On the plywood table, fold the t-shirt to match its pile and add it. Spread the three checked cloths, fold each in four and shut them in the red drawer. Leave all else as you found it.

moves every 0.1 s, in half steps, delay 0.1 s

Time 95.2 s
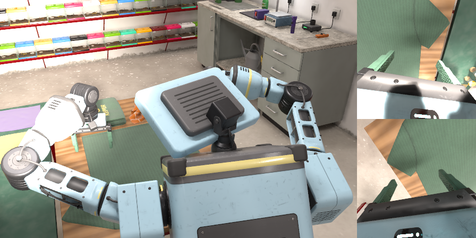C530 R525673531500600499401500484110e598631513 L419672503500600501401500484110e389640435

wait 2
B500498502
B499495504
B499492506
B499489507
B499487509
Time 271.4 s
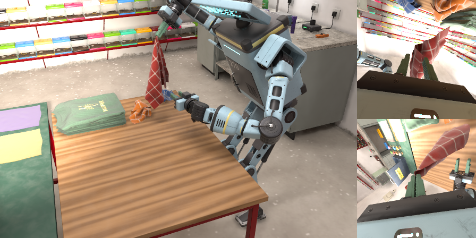C530 R473610637445568452566571525002e497588739 L490675622453500588412500453034e588685546

L466488514511516506500
L467490512511514504497
L471492509509512505500
L479494508505508503500
L488498504502504502500
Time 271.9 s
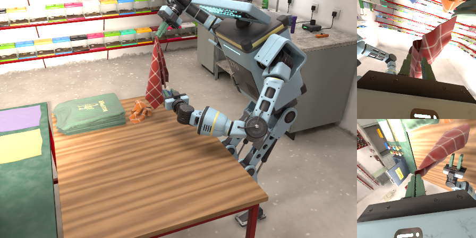C530 R473610637445568452566571525002e497588739 L483673625465490593406500465026e576688555

hold
hold
hold
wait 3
L496498511500506500497
L491498520500512500496
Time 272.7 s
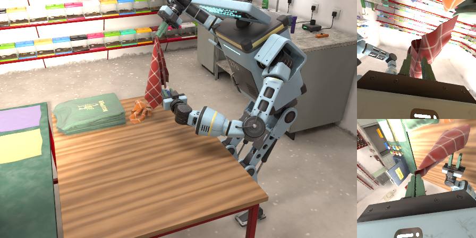C530 R473610637445568452566571525002e497588739 L482673625466490593406500465026e576688556

L490496526500514500500e466490514
L492498526500514500500e468488513
L494498525500512500500
L496498525500510500500
L496498527500510500500
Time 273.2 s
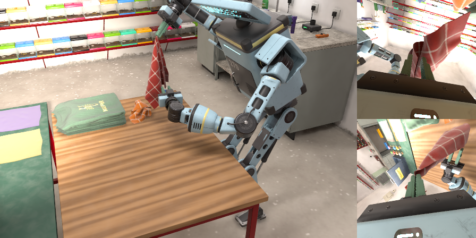C530 R473610637445568452566571525002e497588739 L480672633478489597402500478022e566686561

L496498525500508500500
L498498514
L501500504
hold
hold
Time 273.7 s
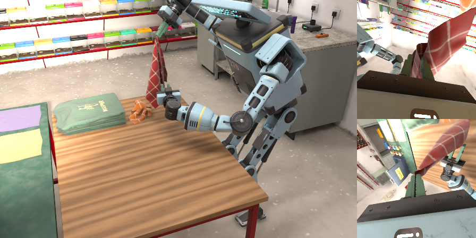C530 R473610637445568452566571525002e497588739 L480672636482489598402500482022e564686563

hold
hold
hold
hold
hold
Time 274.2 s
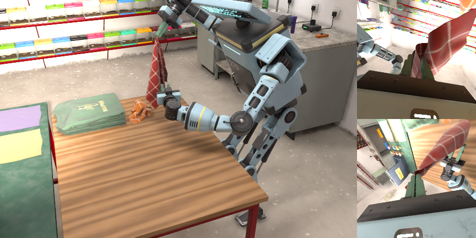C530 R473610637445568452566571525002e497588739 L480672636482489598402500481022e564686563

hold
hold
hold
hold
hold
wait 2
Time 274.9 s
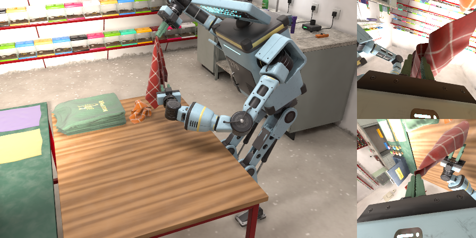C530 R473610637445568452566571525002e497588739 L480672636482489598402500481022e564686563

hold
L500500500500502500489
hold
hold
hold
L500500500500500500495
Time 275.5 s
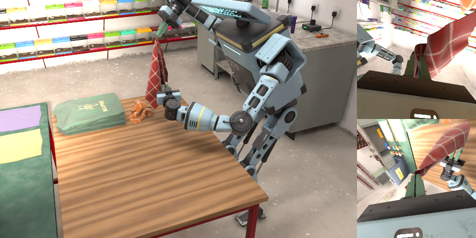C530 R473610637445568452566571525002e497588739 L480672636482489598402500482011e564686563

L500500500500500500495
L500500500500500500495
hold
hold
hold
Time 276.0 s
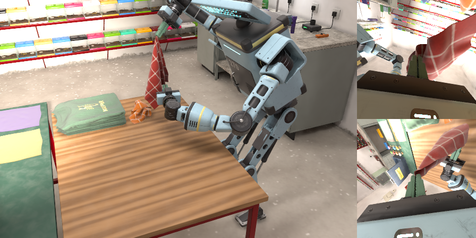C530 R473610637445568452566571525002e497588739 L479672636482489598402500482002e564686563

hold
hold
hold
hold
hold
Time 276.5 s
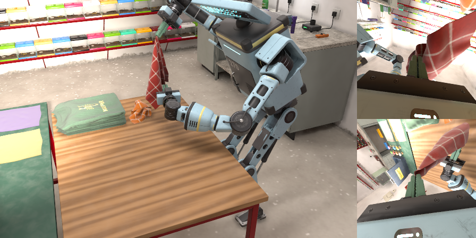C530 R473610637445568452566571525002e497588739 L480672636482489598402500482002e564686563

hold
hold
hold
hold
hold
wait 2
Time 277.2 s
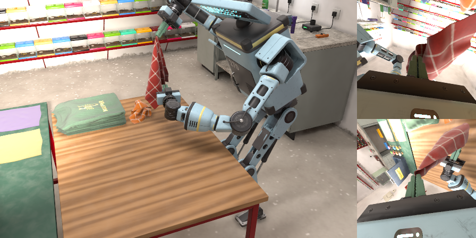C530 R473610637445568452566571525002e497588739 L480672636482489598402500482002e564686563

hold
R499500504500500498500 L501498494496498499500
R497500509499498496500 L504496487490498500500
R494502515499496494500 L507492479484498501500
R495504519498496490500 L510488472480496499500
R495504519498494490500 L511486468478496500500
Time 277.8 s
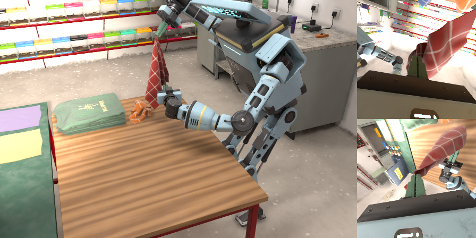C530 R472611639449570450568568526002e497590742 L480670633481498598402498481002e565681557

R493504519498494488500 L511484466476496500500e511456454
R493506519498494488500 L511484466476496500500e509452454
R495506519496494488500e500512524 L511482466476496500500
R495508519496496488500 L511482468476496500500
R495508519498496488500 L509478468474496500500
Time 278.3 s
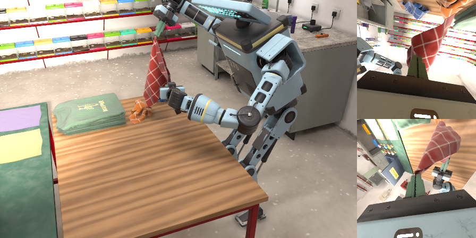C530 R471612645459574446574561527002e496594749 L483666624476520595403494477002e568669546

R495512517498494488500 L509480470473496498500
R494512515498494488500 L509476470475494498500
R494514515498496488500 L509476470475494498500
R496514515498496488500 L507474470476494500500
R498514514496496488500 L508474472476494500500
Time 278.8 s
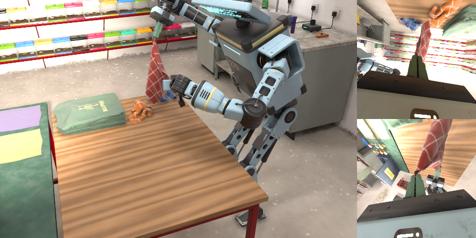C530 R470615649470576443579553530002e495599753 L486660615472542586404489474002e570657539

R496516513496496487500 L508474474475494498500
R496518513498496486500 L508472474475494498500
R496518513498496488500 L508470474475494498500
R498518511496496488500 L506470475475492498500
R499520508496496487500 L506470477475492498500
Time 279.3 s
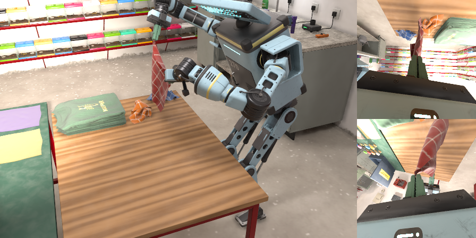C530 R469620653481577439584545531002e494605757 L488652608468561573405484472002e570645536

R497520509496496488500 L507470479475492498500
R499520506498496488500 L505468479477492498500e494450499
R501522504498496486500 L505468479477492498500
R501524504496498487500 L505466481475492498500
R501522504496498488500e499514508 L503466483475492496500
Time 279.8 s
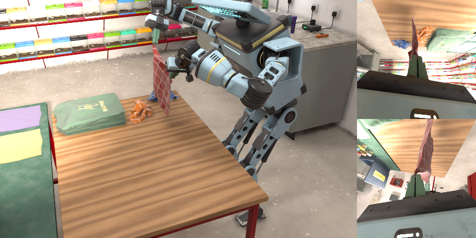C530 R469626654493577436588536533002e493610759 L490644602465576555407479469002e569632536

R501522504496496488500e499514508 L504464485477492496500
R500524502496496487500e499514506 L504466485477492498500
R500524500496498488500e496518503 L502468488480492499500
R500518500499498492500e496516501 L501476492484494499500
R502510500499498494500e498508500 L501482494488496498500
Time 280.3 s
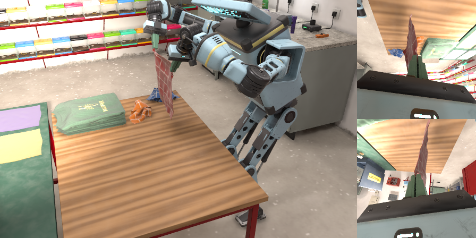C530 R469632655502574433590528533002e493614761 L490635599463586535409475467002e565622538

hold
R500504500
hold
L500498500
hold
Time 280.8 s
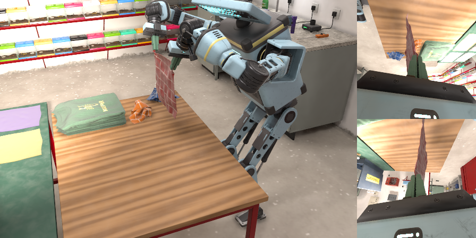C530 R469633655504574433590526534002e493615761 L490633598464588531409474467002e565620539

hold
hold
hold
hold
hold
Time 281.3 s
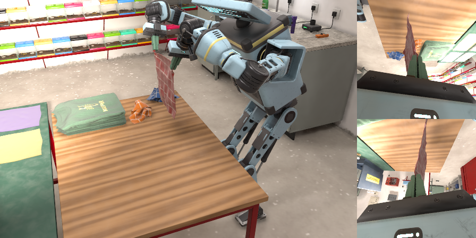C530 R469633655504574433590526534002e493615761 L490633598464588532409474467002e565620539

hold
hold
hold
B500503500
B500506500
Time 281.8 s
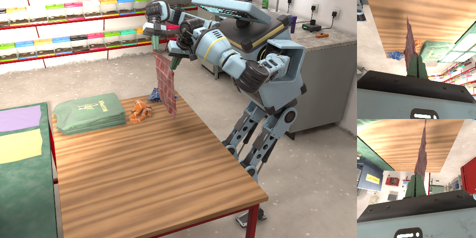C530 R469633655504574433590526534002e493615760 L490633598464588531409474467002e565620539

B500510500
B500513500
B500516500
B499518500
B499521500
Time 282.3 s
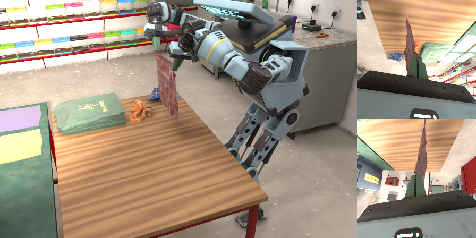C530 R471633649504574433590526534002e496615754 L493633592464588531409474467002e568620532

B499524500
B499527501
B499529501
B499531500
B499532500
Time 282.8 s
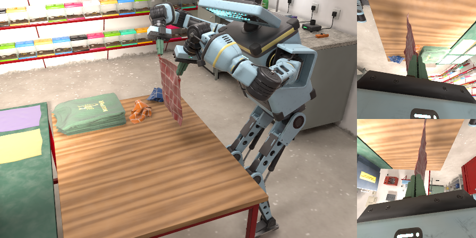C530 R477633635504574433590526534002e501615740 L499633578464588531409474467002e574620518

B499534500
B499536500
B499537500
B499538501
B499539501
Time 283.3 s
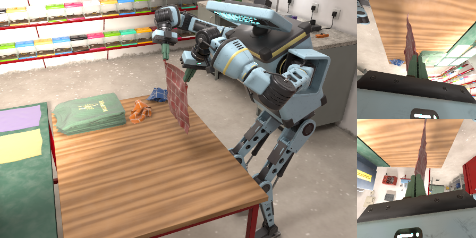C530 R484633617504574433590526534002e509615721 L506633560464588531409474467002e581620500

B499539500
B498539500
B498539500
B499538500
B499538500
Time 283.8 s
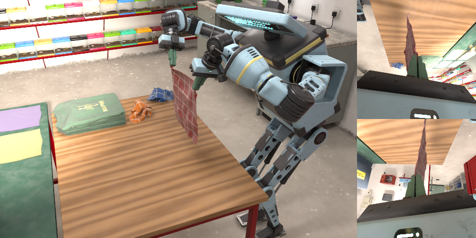C530 R493633597504574433590526534002e517615702 L514633541463588531409474466002e590620480

B499537501
B499536501
B499534500
B499533500
B499531500
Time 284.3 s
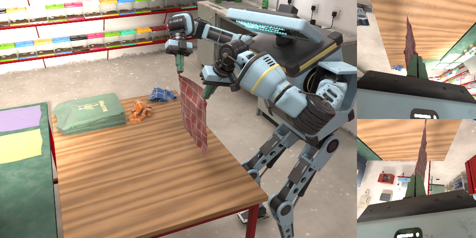C530 R500633579504574433590526534002e524615684 L522633522463588531409474466002e597620462

B499529500
B499526500
B499524500
B499521500
B499519501
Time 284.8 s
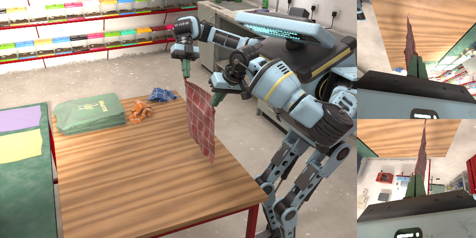C530 R505633566504574433590526534002e529615673 L527633510463588531409474466002e602620451

B500516501
B500512500
R498500502 B500509500
B500506500
hold
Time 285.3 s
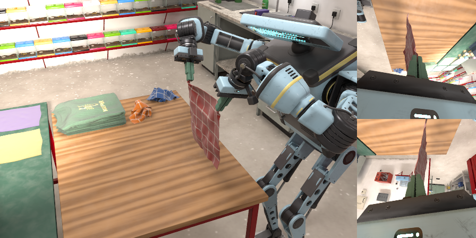C530 R508633559504574433590526534002e532615665 L530633502463588531409474466002e605620443

hold
hold
hold
hold
hold
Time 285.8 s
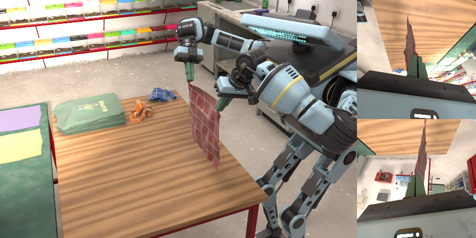C530 R509633559504574433590526534002e532615665 L530633502463588531409474466002e605620443

hold
hold
hold
R485500496 L485500494
R468502491 L468502491
R449508486 L447506487
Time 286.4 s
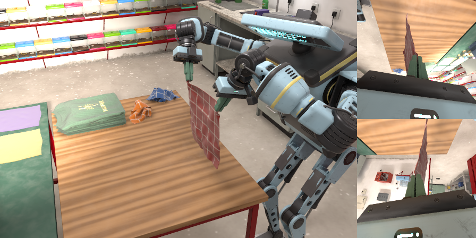C530 R505633558504574433590526535002e531615663 L527633501464588531409474466002e603620445

R436512482 L432508481498498500500
R430514481 L430512479
R432516481e485504458 L432514483498500500500
R439518484e487504460 L437518484496500501500
R443520485500502500500e490506463 L441520486
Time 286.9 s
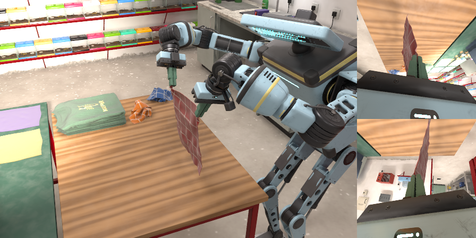C530 R488637553504574433590526535002e526617652 L509636496464589530409475467002e593621453

R449524488 L449522486
R456526489 L455524487498498500500
R462526490 L460526489
R468528491 L466526491498498500500
R474530492 L473530494
